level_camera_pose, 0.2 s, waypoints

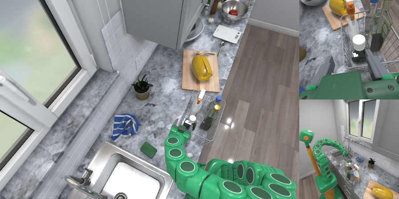R 165 928 365, 37 54 75, 89 1 -45, 72. Camera 1169, -2 87 49, 100 2 0
R541732341537554575589501455072

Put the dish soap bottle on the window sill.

R545734341547547574584500446072
